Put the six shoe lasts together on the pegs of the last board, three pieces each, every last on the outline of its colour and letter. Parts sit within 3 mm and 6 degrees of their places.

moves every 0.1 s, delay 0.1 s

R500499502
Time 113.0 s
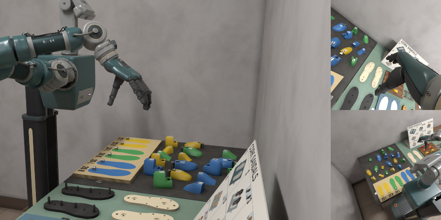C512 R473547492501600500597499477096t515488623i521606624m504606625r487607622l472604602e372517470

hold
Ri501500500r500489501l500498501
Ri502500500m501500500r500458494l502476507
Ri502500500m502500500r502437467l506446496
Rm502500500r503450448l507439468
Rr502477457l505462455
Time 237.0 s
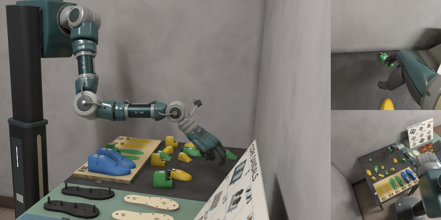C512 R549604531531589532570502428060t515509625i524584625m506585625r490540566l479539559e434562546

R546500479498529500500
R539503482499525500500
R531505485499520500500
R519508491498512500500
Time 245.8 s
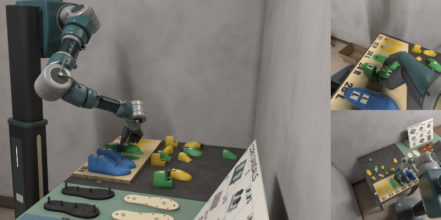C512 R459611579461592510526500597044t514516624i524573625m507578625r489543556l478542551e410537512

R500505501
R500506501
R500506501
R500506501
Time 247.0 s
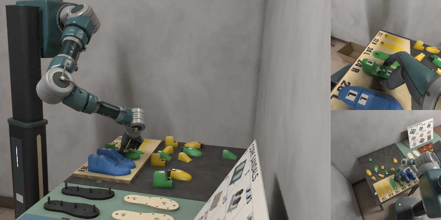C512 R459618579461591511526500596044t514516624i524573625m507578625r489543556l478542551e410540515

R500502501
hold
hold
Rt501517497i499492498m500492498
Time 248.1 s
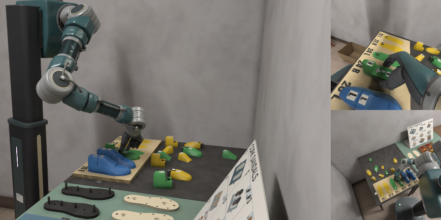C512 R459615580461591511526500597050t515513625i524576625m507580626r489543556l478542551e410539514

R533472507498501493500m500502500r500499504l501499503e516499497
R545481509497502491500r501497504l501498505
R553490511497502489500r501498504l501499504
R556496511496502488500t500501500
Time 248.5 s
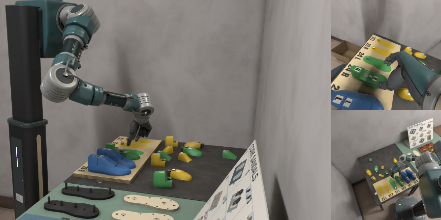C512 R472604582469595509527500596061t515508625i524584625m507585626r490541561l478540555e416538512

R556499511496502488500r500500502
R555500511496503488500r500500502l500500502
R554500511496503488500
R554500511496502488500
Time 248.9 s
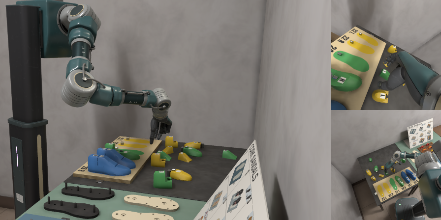C512 R495604586485599505530500595060t515509625i524585625m507584626r491540564l479539559e430542516

R555499511496502487500r499501501
R555499510496502487500
R555499510496503487500
R555500510496503488500
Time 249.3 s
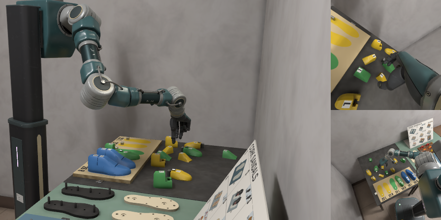C512 R519604590502600500533500594060t515509625i524585625m507584626r490540566l479539560e444544523

R554500511496502488500
R554500511495502488500
R554500511495502488500
R554500510495503488500
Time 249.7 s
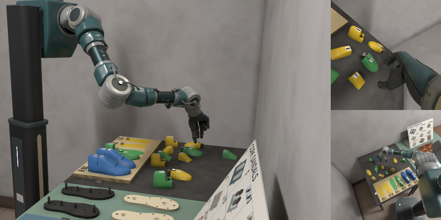C512 R542604594518598494536499593060t515509625i524585625m507584626r490540566l479539560e457545532

R553500510496503488500
R550501509496502488500
R543503508496501490500
R533505507496501492500
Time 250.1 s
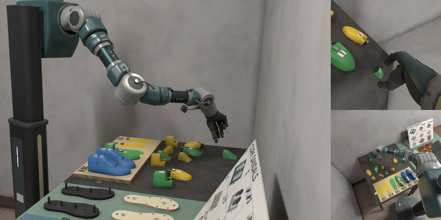C512 R565604598533593487540499592060t515509625i524585625m507584626r490540566l479539560e469545545

R520508504498501494500
R507511502
R499508500
hold
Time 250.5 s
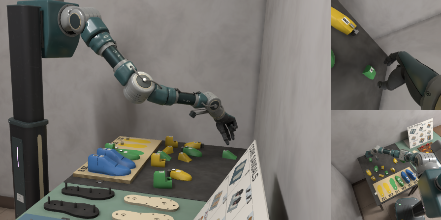C512 R576607600540590483541499591060t515509625i524585625m507584626r490540566l479539560e475545554

R498500501
hold
hold
hold
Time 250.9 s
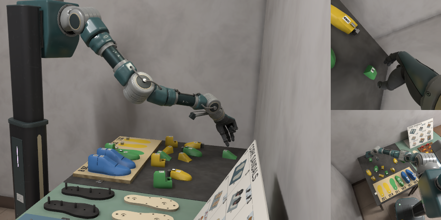C512 R576608600540590483541499591060t515509625i524585625m507584626r490540566l479539560e475545554

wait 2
R497498499
hold
R497498498
R498498499
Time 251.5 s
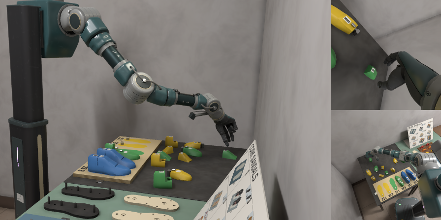C512 R575608600540590483541499591060t515509625i524585625m507584626r490540566l479539560e474545554

hold
hold
R498509500t500503500i500496500m499495500
R498520500499500500500t500504500i500495500
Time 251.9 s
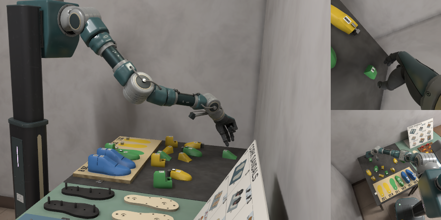C512 R575608600540590483541499591060t515509625i524584625m507584626r490540566l479539560e474545554

R498528501i500495500m500495500
R499526501t500504500i500495500m500495500
R498522500t500504500i500496500
R498516499t500504500
